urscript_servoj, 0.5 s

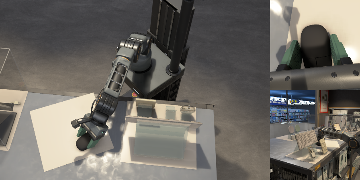R joints -35 42 43 -21 64 -143, 636 335 24, 60 2 -80, 4 -100 0, 57. Torso joints 529. Camera 886 878 1251, -38 -41 -83, -77 64 3
servoj([-0.6179, 0.7396, 0.7508, -0.3694, 1.1234, -2.4889])
rq_move(100)
set_torso([0.529])

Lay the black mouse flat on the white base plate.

servoj([-0.6186, 0.7424, 0.7466, -0.3682, 1.1299, -2.4902])
rq_move(64)
